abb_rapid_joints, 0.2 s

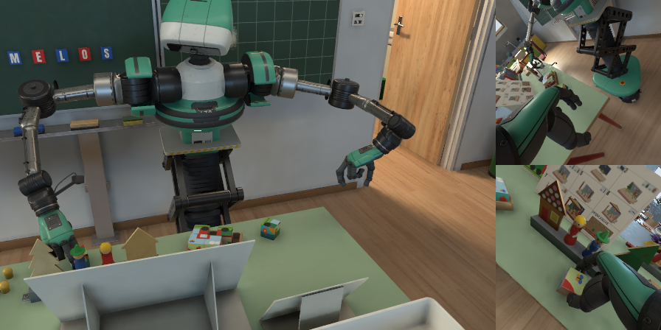R joints 102 93 -118 99 111 -32 -23, 449 -433 36, -5 16 -99, 96 27 0, 42, tips 15 17 125, 24 75 126, 6 75 126, -10 40 66, -21 39 60. L joints 73 71 -62 76 117 -101 -104, 446 405 142, 0 -1 -100, 36 93 0, 55, tips 15 -12 124, 24 -82 125, 6 -82 125, -10 -40 66, -22 -39 60. Torso joints 221. Camera 1440 -246 772, -85 26 -45, 28 96 1
T_ROB_R: MoveAbsJ [102.0,93.5,-118.2,99.5,110.6,-31.9,-23.1], vmax, fine, tool0;
T_ROB_R: g_MoveTo 42.4;
T_ROB_R: Set_thumb [15.1,17.2,124.8];
T_ROB_R: Set_index [23.7,74.5,125.6];
T_ROB_R: Set_middle [6.5,74.8,125.6];
T_ROB_R: Set_ring [-9.7,40.0,66.3];
T_ROB_R: Set_little [-21.3,39.3,60.0];
T_ROB_L: MoveAbsJ [72.6,70.9,-62.3,76.4,117.3,-101.1,-104.0], vmax, fine, tool0;
T_ROB_L: g_MoveTo 55.4;
T_ROB_L: Set_thumb [15.4,-11.8,124.3];
T_ROB_L: Set_index [23.8,-82.3,125.4];
T_ROB_L: Set_middle [6.2,-82.0,125.3];
T_ROB_L: Set_ring [-9.7,-39.8,66.0];
T_ROB_L: Set_little [-21.5,-39.3,59.7];
Set_torso [221.1];

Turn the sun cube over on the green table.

T_ROB_R: g_MoveTo 26.4;
T_ROB_R: Set_thumb [16.1,29.2,122.8];
T_ROB_R: Set_index [23.7,70.5,124.7];
T_ROB_R: Set_middle [6.5,70.7,123.6];
T_ROB_R: Set_ring [-9.7,40.0,63.3];
T_ROB_R: Set_little [-21.3,39.3,58.0];
T_ROB_L: Set_index [23.7,-82.1,125.3];
T_ROB_L: Set_middle [6.1,-82.0,125.3];
T_ROB_L: Set_ring [-9.7,-39.7,65.9];
T_ROB_L: Set_little [-21.1,-39.4,59.1];
